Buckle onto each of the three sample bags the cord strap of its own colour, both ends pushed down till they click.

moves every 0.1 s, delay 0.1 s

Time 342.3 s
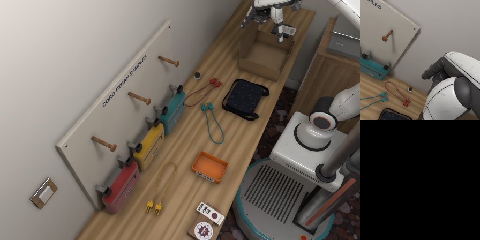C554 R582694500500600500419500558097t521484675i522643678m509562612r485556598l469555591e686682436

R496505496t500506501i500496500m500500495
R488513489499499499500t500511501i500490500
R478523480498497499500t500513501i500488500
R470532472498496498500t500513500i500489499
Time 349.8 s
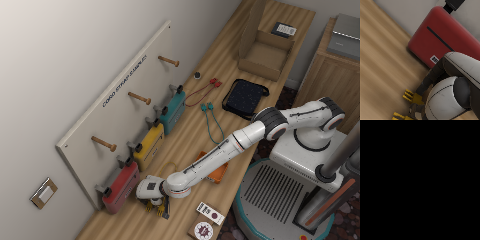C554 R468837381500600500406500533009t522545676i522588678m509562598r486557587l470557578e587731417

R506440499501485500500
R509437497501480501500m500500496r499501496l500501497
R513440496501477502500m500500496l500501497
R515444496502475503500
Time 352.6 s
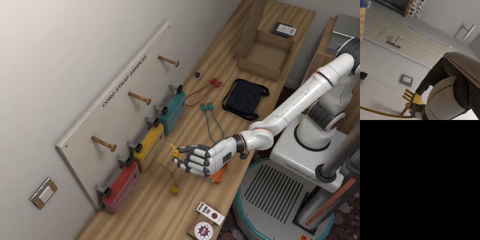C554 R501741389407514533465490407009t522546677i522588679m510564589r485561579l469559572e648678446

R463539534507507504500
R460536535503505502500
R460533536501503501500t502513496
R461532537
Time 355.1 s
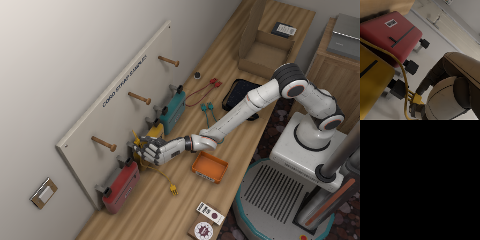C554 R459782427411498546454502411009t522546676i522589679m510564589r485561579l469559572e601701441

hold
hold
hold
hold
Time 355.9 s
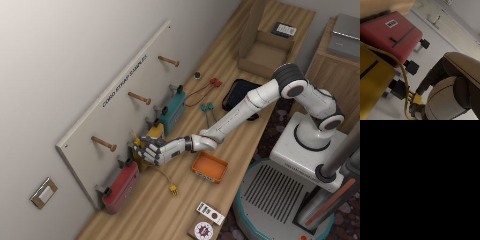C554 R459783427411498545454502411009t522546676i522589679m510564589r485561579l469559572e600701441

hold
R502501500t502515496i503483495
R502503501t503524492i505474491m500500501r500500501l500500501
R501506502t503529490i505470489
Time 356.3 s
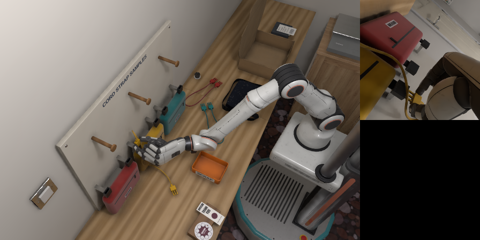C554 R459783427411499546454502411009t522546676i522589679m510564589r485561579l469559572e600701441

R501508503t503530489i504469488r500501500
R502511503t504529490m500500499r500500499l501500499
R502512504
R501511504
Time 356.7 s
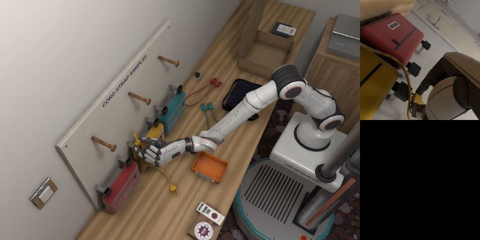C554 R460786427411498545455501411008t520547676i522588679m510564589r486561580l469559573e599703441

R501506504
hold
hold
hold
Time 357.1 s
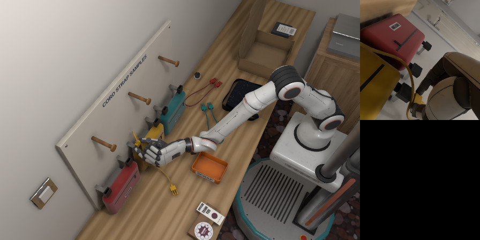C554 R460786427411497545455501411008t520547676i521589679m510564589r486561579l469559572e598703441

hold
hold
hold
hold
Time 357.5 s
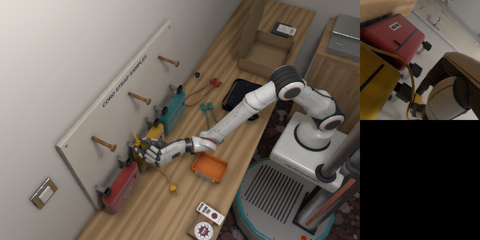C554 R460786427411497545455501411008t520547676i521589679m510564589r486561579l469559572e598703441

hold
hold
R501501502t504525491i505471489m500500501r500500501l500500501
R500497500t503513496i503484494m499501505r500497504l501498505
R500495500t501499500i500499499m499498512r500497509l501497510
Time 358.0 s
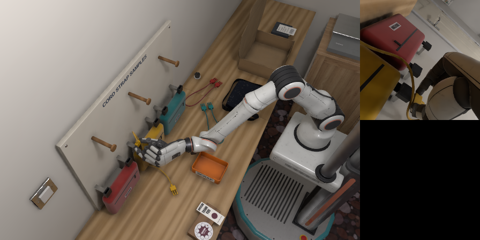C554 R460786427411498545455501411008t520547676i522589679m510564589r486561580l469559572e599703441

R499493500t501494501i500504500m499499509r500498507l501498506
R498489501499501500500t500494501i499504500m500499506r500499504l500499503
R498486501498501500500t500494501i500504500m500500503r500500503l500500502
R500491500t500498500i500501500m500500503
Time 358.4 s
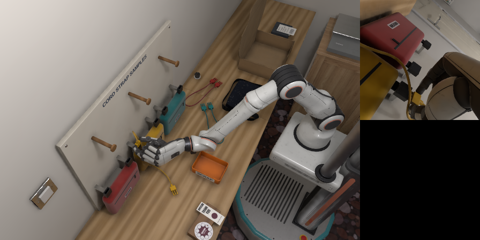C554 R459784427411499546454501411014t521542677i522592678m509562599r486558588l469556580e600702441

R501496500m500500503r500500503l501500502
Rm500500503r500500503l501500502
Rm500500503r500500503l501500502
hold
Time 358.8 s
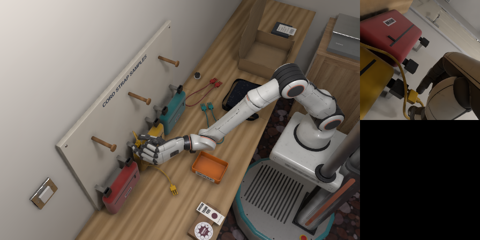C554 R458782427411500546454500411017t521540677i522593678m509562603r486557591l469556583e601701441

hold
R502500500m500500501
hold
hold
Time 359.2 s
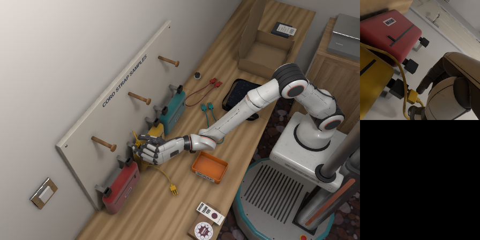C554 R458782427411500546454500411016t521540677i522593678m509562605r486557593l470556584e601701441

hold
R501495501t500505500i500495500
R500491501499501500500
R500491500t500505500i500494500
R500495500t500505500i500494500
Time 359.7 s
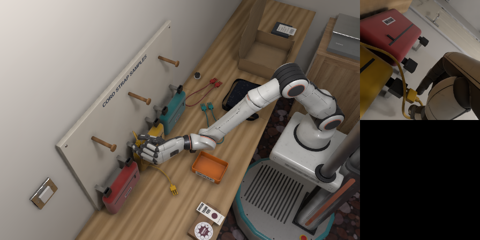C554 R458780427412500547453500412011t521543677i522590678m509562605r486557593l470556584e601700441

Rt500505500i501494500
Rt500505500i501494500
Rt500505500i501494500
R502499500t499505500i500494500
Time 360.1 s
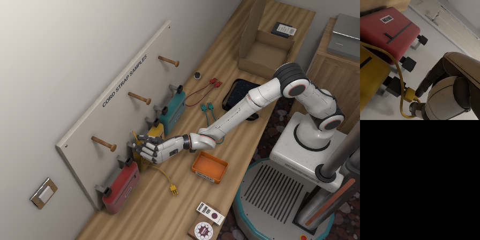C554 R458779427412500547453500412002t522549677i523583679m509562605r486557593l470556584e602700441

R502500500t499505500i500494500
R502502500t501506498i501493498
R502505502t502521493i504478492m500500496r500500497l500500497
R502508503t504534487i506466485m500499495r500500496l501500496
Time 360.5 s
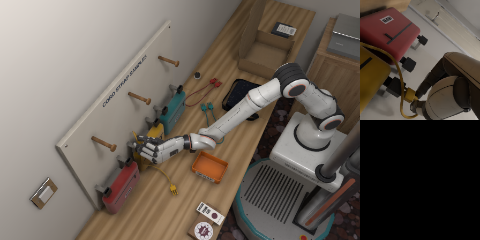C554 R458780427412500547453500412000t521552677i523579679m509562605r486557593l470556584e601700441

R503512503t505537485i507462483r500500496l501501496
R504515504m500500495r500500496l501501496
R504518505i507461482m500500495r500500496
R504520507r500501496l500501497
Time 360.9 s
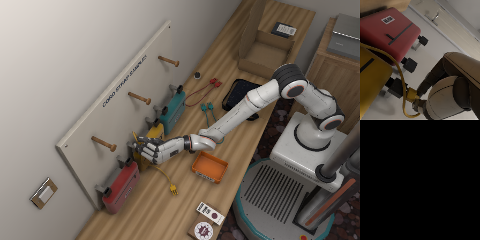C554 R458781427412498547453499412000t517557676i522580680m509561600r486557588l470557580e600701441

R505523508m500500496r500501496l500501497
R505526509m500500496r500501496l500501497
hold
R505521506m500501496r499501497l500501497
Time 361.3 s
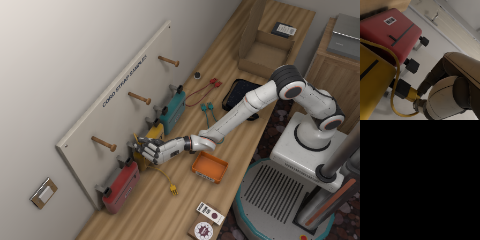C554 R458783428411497546454497411000t516558676i522581680m509562594r486558583l470558576e599703441

hold
hold
Rm500502498r500502499
hold
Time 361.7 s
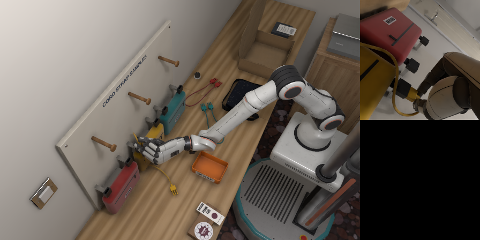C554 R458783428411497546454497411000t517557676i522581680m509563590r486559580l469559573e598703441

hold
hold
hold
hold
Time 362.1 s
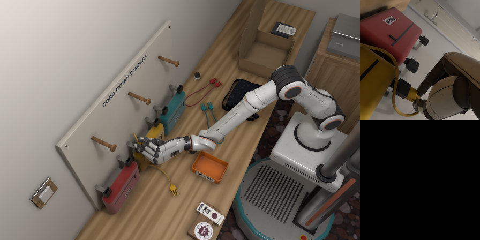C554 R458783428411497546454497411000t517557676i522581680m509565589r486560580l469559573e598703441

R503513503
R501506500
R500501498
R500498497
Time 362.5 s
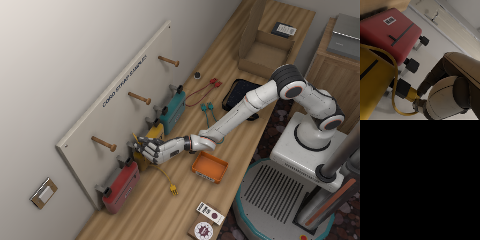C554 R458783428412499547453498412000t517557676i523580680m509565589r486561580l469559573e599702441

R501496498
R501496498
hold
hold
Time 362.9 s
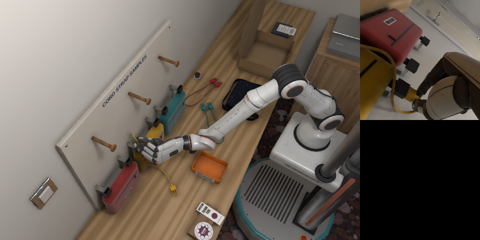C554 R458782428412501547453499412000t518556676i523579679m509564589r486561580l469559573e600701441

Rr499501499
R504496497t506522491i505475489m500500503r500499502l501499502
R513495492500499500500t504499498i501499497m500498509r500497508l501497508
R524495487499499498500t502483500i497517499m500496512r500498507l501498506
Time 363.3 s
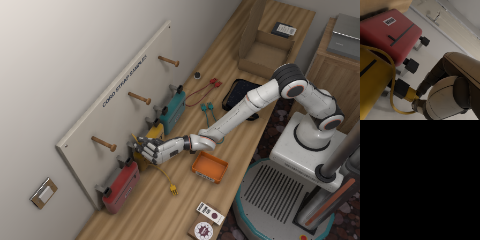C554 R458782427412500547453499412000t520555676i525579679m509564591r486560581l469558574e601701441

R536495481493496494500t501481500i496517498m500498511r500498510l501498509
R538493482487494490500m499500508
R531496486484494486500t500493500i499506500m499500503r500498504l501499504
R523500489483494484500t500499501i500501501m500500502r500500502
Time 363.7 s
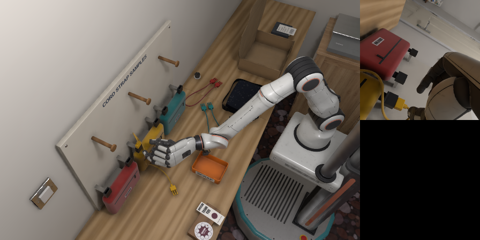C554 R472781419410516540458493409021t522537676i522596677m509562604r486557592l470555584e611693441

R519503491482495483500m500500501
R517505493483496483500t500501500
R514507493483497482500
R512510494484497481500
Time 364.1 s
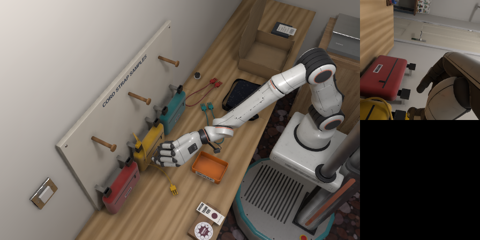C554 R480784414415546526461480410021t522537677i522597678m509561605r486557593l470555584e620687444

R510512495485499481500
R509514496486501481500
R506514496487502482500
R504515496488503483500
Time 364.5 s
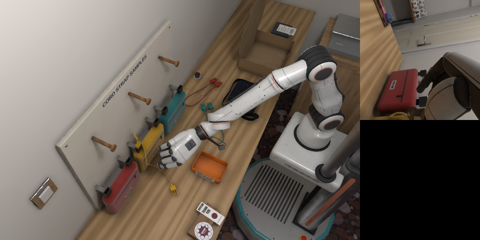C554 R485792411432572513455473415021t522537676i522597678m509561605r486557594l470555584e621686446

R503516497489504484500
R503516498490504485500
R502516497491505485500
R502516496492506485500
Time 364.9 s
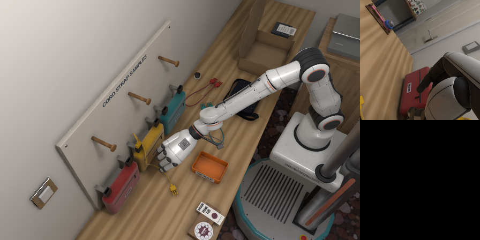C554 R487800409453588504443473422021t522537676i522597678m509561605r486557594l470555584e617689447

R502516496493507485500
R502516497493508485500
R502517497494509486500
R502519497495510487500
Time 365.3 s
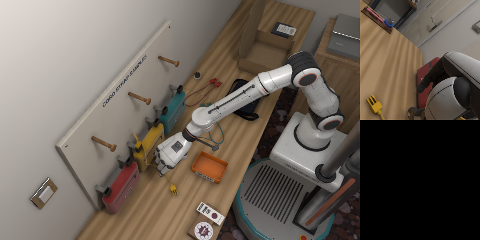C554 R488808407474597499430481432021t522537676i522597678m509561605r486557594l470555584e610692446

R502521496496512487500
R502523496498513487500
R502524497499511490500
R502523498501508493500
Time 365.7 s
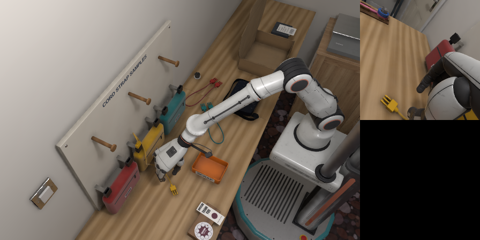C554 R490819406494600497416493446021t522537676i522597678m509561605r486557594l470555584e604697444

R503520497502505495500
R501515496502503498500
R501508499
R501502500
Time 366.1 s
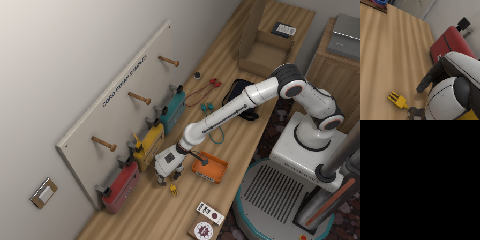C554 R490828405500600500412500452021t522537676i522597678m509561605r486557594l470555584e600702441

hold
hold
R508508492500504499500
R514518486500508499500
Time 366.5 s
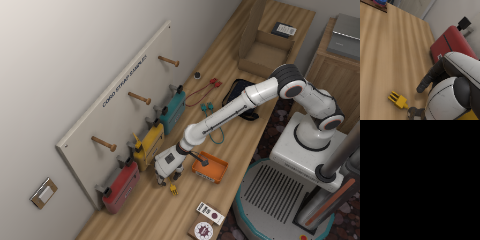C554 R490828404500600500412500452021t522537676i522597678m509561605r486557594l470555584e600702441

R512521488501506500500
R505517496
R502513500
R501511501
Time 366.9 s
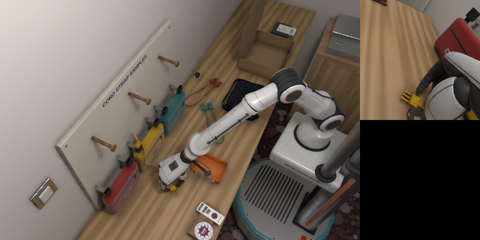C554 R494836401501600501409501459021t522537676i522597678m509561605r486557594l470555584e599704438

R501506501
Ri499500500
hold
hold
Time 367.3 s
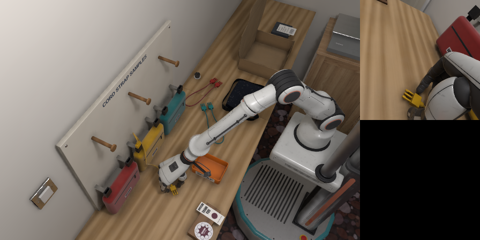C554 R494838400500600500409500459020t522537676i522595678m509561605r486557594l470555584e597705437

R502502501t500504500i500496500
R502501501
Ri500495500
Rt500503501i500494500
Rt500503501i500494500
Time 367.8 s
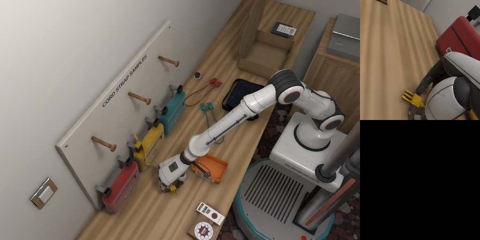C554 R494838400500600500409500459015t522541676i522593678m509561605r486557594l470555584e597705437

Rt499504500i500494500
R503501501t499506500i500493500
Rt499502499i500497499
Rt501506498i501492497m500500499r500500499l500501499
